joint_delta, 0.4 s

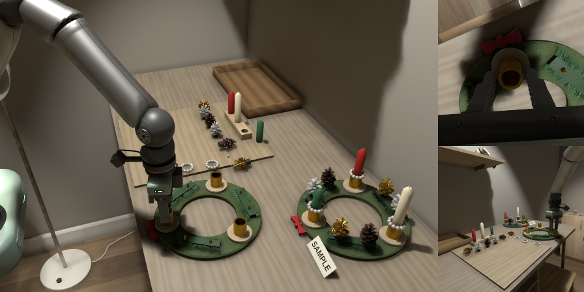R joints -27 35 -53 116 38 48 149, 474 -119 946, 0 0 -100, 29 96 0, 39. Torso joints 539. Camera 387 -767 1572, 26 78 -57, 94 -33 -1

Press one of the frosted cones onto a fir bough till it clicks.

R418466500466416507459513
